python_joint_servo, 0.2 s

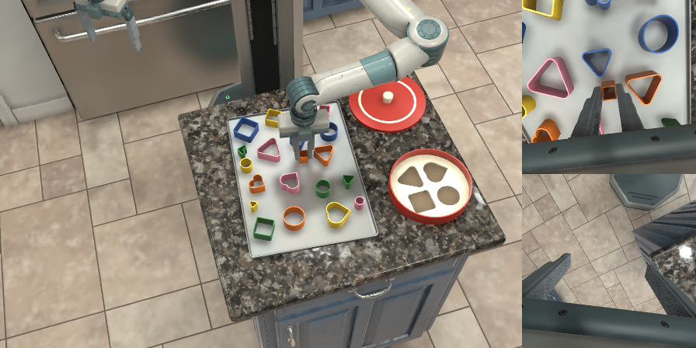R joints 103 50 -84 126 106 -98 77, 469 -230 235, 0 0 -100, 0 100 0, 128. L joints 78 59 -85 111 -98 87 -103, 549 343 36, 0 0 -100, -42 91 0, 24. Torso joints 769. Base. Camera 1483 633 1481, -49 -22 -84, -33 94 -6
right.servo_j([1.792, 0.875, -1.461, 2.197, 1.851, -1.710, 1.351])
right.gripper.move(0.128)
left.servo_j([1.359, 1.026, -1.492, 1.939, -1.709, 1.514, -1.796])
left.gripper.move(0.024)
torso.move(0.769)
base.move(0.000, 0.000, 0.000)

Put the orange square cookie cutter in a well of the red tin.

right.servo_j([1.793, 0.875, -1.460, 2.199, 1.852, -1.710, 1.352])
left.servo_j([1.411, 1.034, -1.462, 1.951, -1.656, 1.574, -1.788])
left.gripper.move(0.019)
